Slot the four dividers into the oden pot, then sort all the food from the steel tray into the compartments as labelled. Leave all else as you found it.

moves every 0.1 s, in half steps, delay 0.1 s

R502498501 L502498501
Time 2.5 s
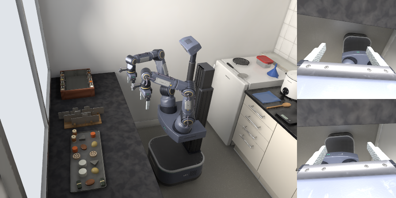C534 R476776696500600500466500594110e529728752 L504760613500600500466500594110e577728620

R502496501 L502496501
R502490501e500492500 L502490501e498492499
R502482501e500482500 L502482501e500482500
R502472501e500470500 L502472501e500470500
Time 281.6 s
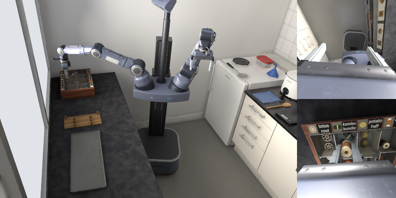C534 R333778739500600501471500596026e407708723 L588690620500600500400500501110e608658694

B442481499
B444481500
B450484500
B460487500
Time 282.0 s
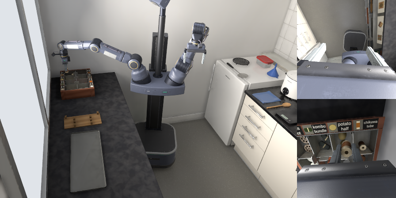C534 R325779763500600500471500596026e400708746 L581689644500600500400500501110e600658717

B474492499
hold
hold
hold
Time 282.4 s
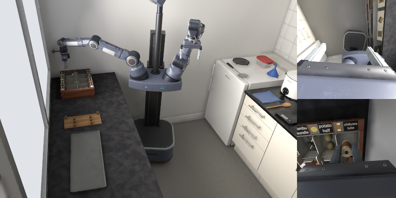C534 R323778773500600500471500596026e398708753 L578689654500600500400500501110e598658723

hold
hold
hold
hold
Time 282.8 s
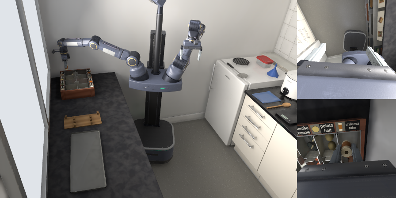C534 R323778772500600500471500596026e398708753 L578689653500600500400500501110e598658723

hold
R502516501
R499538502
R499558502
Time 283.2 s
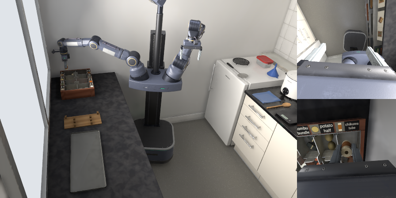C534 R323781772500600500471500596026e397710753 L578689653500600500400500501110e598658723

R501564503
R503566502
R502558501
R502554501
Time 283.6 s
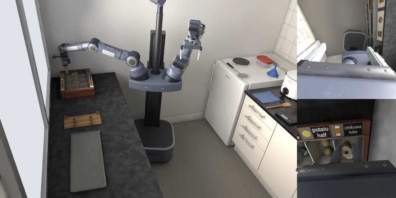C534 R322794772501600500471500596026e395716753 L578689653500600500400500501110e598658723

R502550501
R502540501
R502528501500500500510
R503514502500500500504
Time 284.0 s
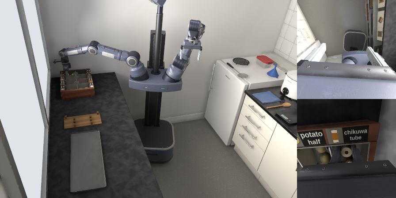C534 R322804772500600500471500596026e394721754 L578689653500600500400500501110e598658723

R503504502
hold
hold
hold
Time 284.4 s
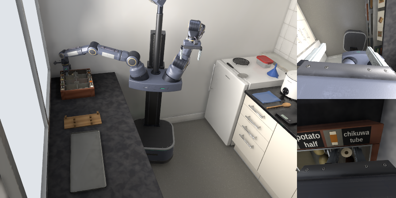C534 R322805772501600500471500596030e394721754 L578689653500600500400500501110e598658723

hold
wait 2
R502478501
R502456501
R502422501
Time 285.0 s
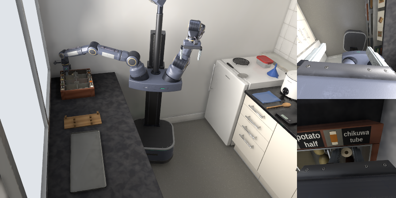C534 R322803772501600500471500596030e395719754 L578689653500600500400500501110e598658723

R504404500
R518398497
R537410491500500500540
R567424483499500502540
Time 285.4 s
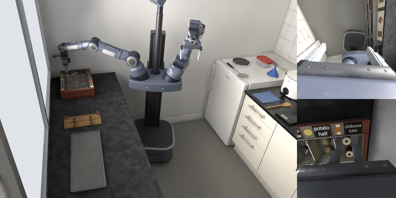C534 R325784772500600500471500596030e399704752 L578689653500600500400500501110e598658723

R594432478500498500540
R613436472500498500540
R620438472500500500540
R619442474498500499532
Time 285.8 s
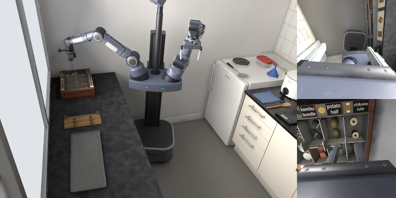C534 R343771767499600500470499595056e416679746 L578689653500600500400500501110e598658723

R620442472499500497500
R614446473
R606448476
R582460482
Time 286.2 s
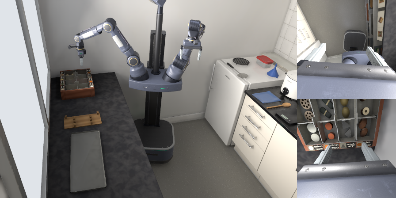C534 R367759761499600500470500595080e437663745 L578689653500600500400500501110e598658723

R558472487
R528486495
hold
hold
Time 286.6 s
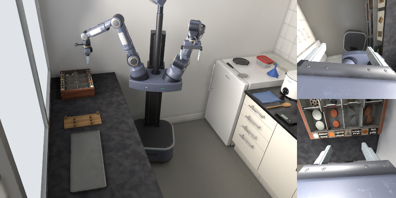C534 R377754759500600500470500595080e445659746 L578689653500600500400500501110e598658723

hold
hold
hold
hold
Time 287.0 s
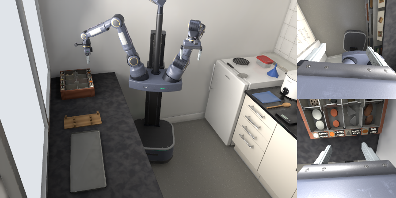C534 R377754759500600500470500595080e445659746 L578689653500600500400500501110e598658723

hold
hold
hold
hold
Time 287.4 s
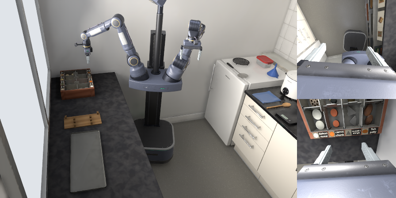C534 R377754759500600500470500596080e445659746 L578689653500600500400500501110e598658723

hold
hold
hold
hold
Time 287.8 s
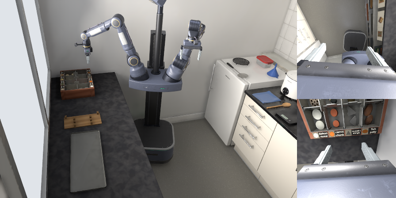C534 R377754759500600500470500596080e445659746 L578689653500600500400500501110e598658723

done
